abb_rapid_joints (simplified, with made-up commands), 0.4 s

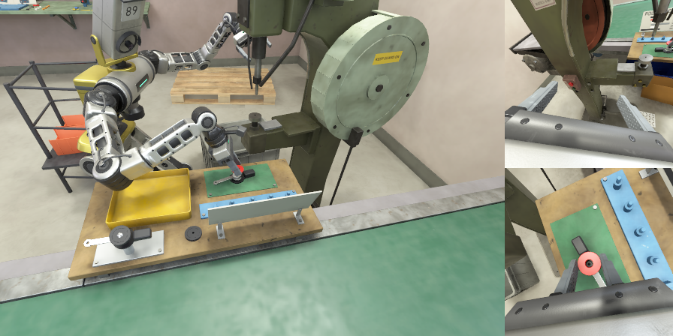R joints 65 60 -46 101 -111 88 24, 528 -324 858, 46 7 -89, 14 -99 0, 40. L joints 71 49 -25 92 -96 79 -36, 563 257 1062, 68 -56 -48, -73 -54 -42, 110. Torso joints 237. Base. Camera 597 -983 1426, -2 76 -65, 100 6 4
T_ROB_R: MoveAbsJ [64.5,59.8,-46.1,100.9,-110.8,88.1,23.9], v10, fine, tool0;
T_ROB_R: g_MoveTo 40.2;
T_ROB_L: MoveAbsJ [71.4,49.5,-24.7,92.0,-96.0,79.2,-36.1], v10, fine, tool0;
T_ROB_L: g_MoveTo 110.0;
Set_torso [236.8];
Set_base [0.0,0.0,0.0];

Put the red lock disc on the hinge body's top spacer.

T_ROB_R: MoveAbsJ [63.9,60.2,-46.0,101.6,-110.5,87.6,24.0], v20, fine, tool0;
T_ROB_R: g_MoveTo 30.4;
Set_base [-0.1,0.0,0.0];
